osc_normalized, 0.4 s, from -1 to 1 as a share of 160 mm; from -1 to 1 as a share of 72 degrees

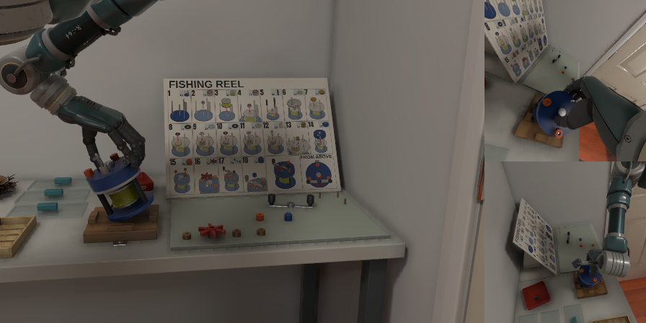R 503 -203 135, 12 -16 -98, -10 -98 15, 55, tips 15 19 126, 21 89 127, 4 89 125, -12 87 122, -28 92 108. Base. Camera -369 -321 361, 96 -14 -26, -14 -99 1

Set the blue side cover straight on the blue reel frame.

[0.000, -0.003, 0.000, 0.000, 0.000, 0.000, 0.21, 0.010, 0.070, -0.050, 0.000, -0.087, -0.032, 0.000, -0.090, -0.013, 0.000, -0.039, -0.003, 0.001, -0.091, 0.002, 0.000, -0.001, -0.001]
